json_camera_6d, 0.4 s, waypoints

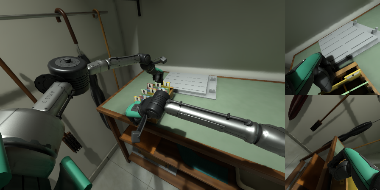R -23 123 490, 16 61 78, -86 -31 41, 0, tips 15 41 122, 24 48 125, 4 49 124, -10 41 60, -22 40 55. L 118 -61 687, 25 88 41, -53 48 -70, 0, tips 21 -44 80, 18 -47 124, 7 -44 75, -10 -41 66, -22 -39 60. Base. Head 36 24. Camera 417, -14 -81 -57
{"right": {"position": [-0.023, 0.123, 0.490], "rotation": [-0.490, 0.733, -0.473, -0.857, -0.307, 0.413], "gripper": 0.000, "thumb": [0.015, 0.041, 0.122], "index": [0.024, 0.048, 0.125], "middle": [0.004, 0.049, 0.124], "ring": [-0.010, 0.041, 0.060], "little": [-0.022, 0.040, 0.055]}, "left": {"position": [0.118, -0.061, 0.687], "rotation": [0.809, 0.039, -0.586, -0.530, 0.481, -0.699], "gripper": 0.000, "thumb": [0.021, -0.044, 0.080], "index": [0.018, -0.047, 0.124], "middle": [0.007, -0.044, 0.075], "ring": [-0.010, -0.041, 0.066], "little": [-0.022, -0.039, 0.060]}, "base": [0.000, 0.000, 0.000], "head": [0.626, 0.417]}

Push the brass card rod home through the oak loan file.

{"right": {"position": [-0.016, 0.116, 0.499], "rotation": [-0.491, 0.734, -0.469, -0.856, -0.308, 0.414], "gripper": 0.000, "thumb": [0.015, 0.042, 0.122], "index": [0.025, 0.050, 0.125], "middle": [0.005, 0.051, 0.125], "ring": [-0.010, 0.041, 0.060], "little": [-0.021, 0.040, 0.055]}, "left": {"position": [0.118, -0.061, 0.687], "rotation": [0.806, 0.033, -0.591, -0.531, 0.480, -0.698], "gripper": 0.000, "thumb": [0.022, -0.044, 0.081], "index": [0.017, -0.048, 0.124], "middle": [0.007, -0.044, 0.075], "ring": [-0.010, -0.041, 0.066], "little": [-0.022, -0.039, 0.060]}, "base": [0.000, 0.000, 0.000], "head": [0.626, 0.417]}
